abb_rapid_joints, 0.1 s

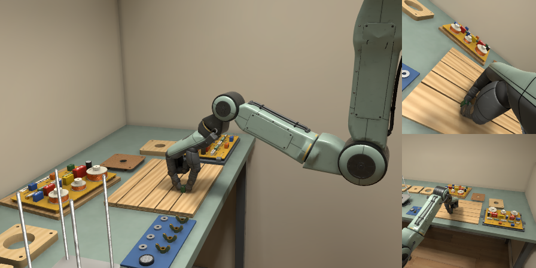R joints 3 -7 119 4 -74 -6, 519 7 34, 0 0 -100, 100 5 0, 0, tips 19 42 149, 22 69 151, 8 52 81, -13 49 73. Torso joints 669. Camera 57 906 503, 39 -87 -30, -91 -41 -1
MoveAbsJ [3.3,-7.3,118.5,3.7,-74.2,-5.7], vmax, fine, tool0;
g_MoveTo 0.0;
Set_thumb [19.5,41.8,148.6];
Set_index [21.9,68.8,150.8];
Set_middle [8.3,52.4,81.4];
Set_ring [-13.2,48.7,72.9];
Set_torso [669.5];

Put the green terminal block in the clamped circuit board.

g_MoveTo 0.4;
Set_thumb [20.5,52.3,145.7];
Set_index [23.5,57.7,147.3];
Set_middle [8.3,52.4,78.5];
Set_ring [-13.2,49.7,70.7];
